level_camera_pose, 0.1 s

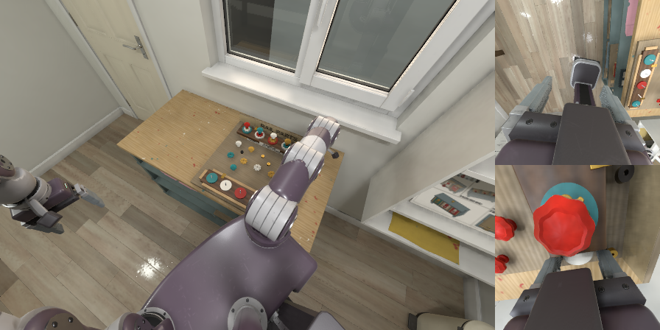R 352 855 573, -1 100 1, 49 0 87, 69. L -452 492 157, 0 100 0, 73 0 68, 94. Base. Head -43 57. Camera 887, 0 84 54, 100 0 0
R588714393499600501549500587069 L387623289500600500573500568094 B500500500 E500500

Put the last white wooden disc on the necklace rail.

R588714393499600501549500587051
